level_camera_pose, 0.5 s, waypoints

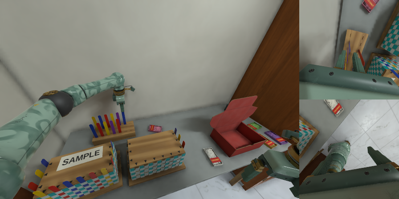R 357 372 109, 0 100 0, 95 0 -30, 110. L -185 427 534, -1 100 0, 26 0 -97, 22. Base. Camera 1409, 0 55 84, 100 0 0
R589593277500600500595500470110 L454607384499600500526500403022 B500500500

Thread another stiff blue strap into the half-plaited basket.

L455616384499600500525500403022
